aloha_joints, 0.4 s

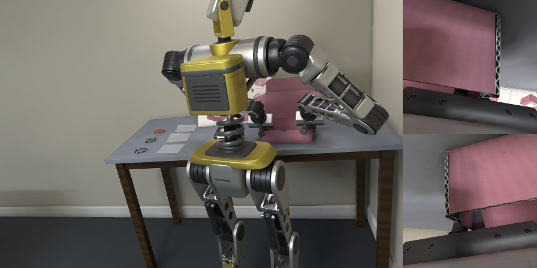R joints 14 42 -49 117 7 -65 51, 427 -165 30, 62 9 -78, -15 99 -1, 8. L joints 53 19 -102 107 8 -92 107, 404 44 28, 67 11 -74, -14 99 1, 9. Torso joints 470. Base. Camera -883 -475 571, 77 53 -35, 50 -85 -17
[0.922, 0.338, -1.781, 1.864, 0.136, -1.601, 1.861, 0.08, 0.237, 0.725, -0.858, 2.034, 0.129, -1.136, 0.889, 0.07, 0.470, 0.000, 0.000, 0.000]

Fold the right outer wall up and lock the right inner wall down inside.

[0.919, 0.331, -1.788, 1.845, 0.130, -1.595, 1.862, 0.07, 0.173, 0.718, -0.859, 1.984, 0.009, -1.012, 0.936, 0.07, 0.470, 0.000, 0.000, 0.000]
